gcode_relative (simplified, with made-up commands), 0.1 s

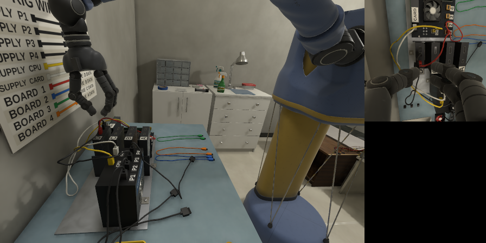R 285 -1120 1040, -1 14 -99, 3 99 14, 20, tips 0 -22 177, 15 21 178, -15 21 178. Base. Camera 787 -901 1231, -91 9 -41, 7 100 7

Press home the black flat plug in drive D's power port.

G91 G1 X-3.5 Y-0.7 Z-1.0 A-0.6 B-0.4 C3.8 S20.4
